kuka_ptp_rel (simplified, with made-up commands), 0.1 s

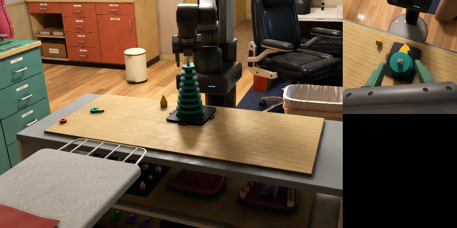R joints -19 42 70 -2 99 -3, 515 80 243, -46 -19 -87, -38 93 0, 64. Torso joints 498. Base. Camera 1922 642 662, -84 -38 -38, -40 92 -5

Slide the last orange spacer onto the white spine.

PTP_REL {A1 0.38, A2 1.55, A3 -3.46, A4 -1.35, A5 2.37, A6 -1.85}
GRIP(44.0)
